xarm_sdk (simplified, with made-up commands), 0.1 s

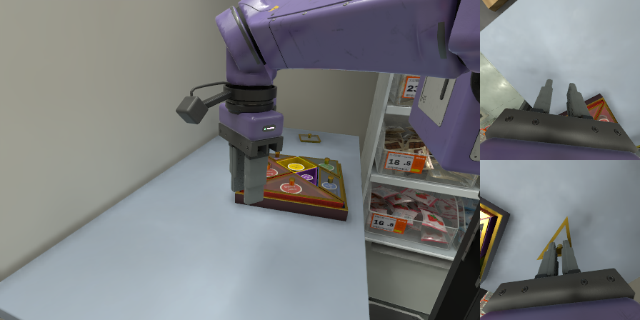R 560 -208 72, 1 0 -100, 76 -66 0, 13. L 421 340 153, 0 0 -100, 76 -65 0, 30. Base. Camera 306 675 355, 32 -86 -40, -93 -36 1
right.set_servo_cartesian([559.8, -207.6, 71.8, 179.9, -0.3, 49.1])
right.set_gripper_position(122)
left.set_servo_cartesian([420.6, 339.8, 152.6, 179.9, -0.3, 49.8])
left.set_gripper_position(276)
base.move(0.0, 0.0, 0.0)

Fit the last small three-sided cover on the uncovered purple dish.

right.set_servo_cartesian([527.7, -169.8, 107.3, 180.0, 0.3, 63.9])
right.set_gripper_position(4)
left.set_servo_cartesian([420.3, 340.0, 152.7, 179.9, -0.3, 49.8])
